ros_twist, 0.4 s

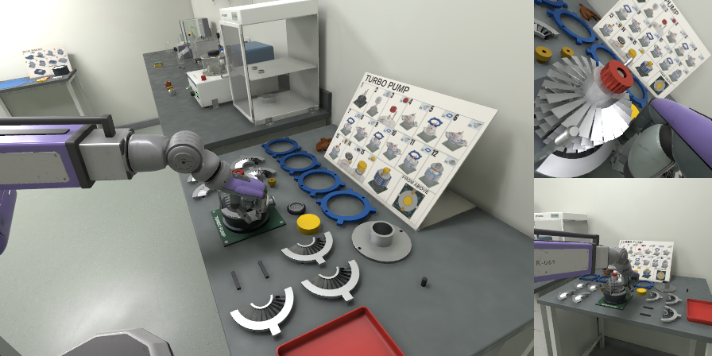R 626 -268 65, -4 -12 -99, 97 -23 -1, 0, tips 15 35 121, 16 59 122, 7 33 70, -8 29 64, -17 31 56. Base. Camera 401 -760 516, 41 73 -54, 83 -54 -11

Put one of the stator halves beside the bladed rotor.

twist: {linear: {x: 0.001, y: 0.011, z: -0.001}, angular: {x: 0.00, y: 0.00, z: 0.00}}
gripper: {position: 0.000}
thumb: {thumb_x: 0.000, thumb_y: 0.000, thumb_z: 0.000}
index: {index_x: 0.000, index_y: 0.000, index_z: 0.000}
middle: {middle_x: 0.000, middle_y: 0.000, middle_z: 0.000}
ring: {ring_x: 0.000, ring_y: 0.000, ring_z: 0.000}
little: {little_x: 0.000, little_y: 0.000, little_z: 0.000}
cmd_vel: {linear: {x: 0.000, y: 0.000}, angular: {z: 0.000}}
